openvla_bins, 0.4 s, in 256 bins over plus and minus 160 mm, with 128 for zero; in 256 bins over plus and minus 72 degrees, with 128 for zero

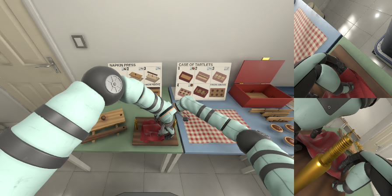R 86 145 640, -24 72 65, -97 -18 -16, 29, tips 13 19 104, 20 60 106, 5 60 105. L 87 217 558, -47 65 60, -88 -35 -31, 27, tips 13 -19 104, 20 -58 105, 5 -59 104. Base. Head 0 34. Camera 571, 0 -74 -67

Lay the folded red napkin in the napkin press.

129 93 97 128 138 118 89 128 128 128 128 128 128 128 128 128 125 92 97 128 145 107 92 128 128 128 128 129 128 128 128 129 128 128 128 128 128
